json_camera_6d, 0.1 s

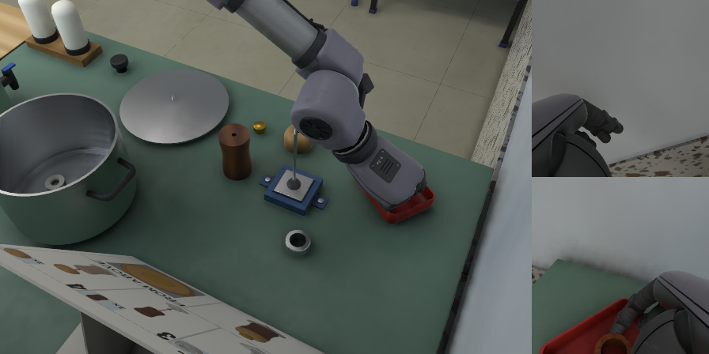R 205 15 785, 19 34 92, 81 48 -34, 20, tips 15 21 124, 22 67 125, 5 45 63, -12 43 56, -28 41 51. L 349 -310 809, 2 63 78, -99 -10 11, 96, tips 15 12 123, 26 -105 124, 5 -106 125, -16 -106 122, -40 -102 103. Base. Camera 644, -2 -63 -78
{"right": {"position": [0.205, 0.015, 0.785], "rotation": [0.555, -0.811, 0.185, 0.810, 0.477, -0.342], "gripper": 0.020, "thumb": [0.015, 0.021, 0.124], "index": [0.022, 0.067, 0.125], "middle": [0.005, 0.045, 0.063], "ring": [-0.012, 0.043, 0.056], "little": [-0.028, 0.041, 0.051]}, "left": {"position": [0.349, -0.310, 0.809], "rotation": [-0.145, 0.771, -0.621, -0.989, -0.098, 0.109], "gripper": 0.096, "thumb": [0.015, 0.012, 0.123], "index": [0.026, -0.105, 0.124], "middle": [0.005, -0.106, 0.125], "ring": [-0.016, -0.106, 0.122], "little": [-0.040, -0.102, 0.103]}, "base": [0.000, 0.000, 0.000]}

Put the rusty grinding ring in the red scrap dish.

{"right": {"position": [0.205, 0.017, 0.786], "rotation": [0.556, -0.810, 0.187, 0.810, 0.477, -0.341], "gripper": 0.004, "thumb": [0.019, 0.039, 0.120], "index": [0.021, 0.049, 0.120], "middle": [0.005, 0.045, 0.063], "ring": [-0.012, 0.043, 0.056], "little": [-0.028, 0.041, 0.051]}, "left": {"position": [0.349, -0.310, 0.809], "rotation": [-0.145, 0.770, -0.621, -0.989, -0.099, 0.108], "gripper": 0.096, "thumb": [0.015, 0.012, 0.123], "index": [0.026, -0.105, 0.124], "middle": [0.005, -0.106, 0.125], "ring": [-0.016, -0.106, 0.122], "little": [-0.040, -0.102, 0.103]}, "base": [0.000, 0.000, 0.000]}
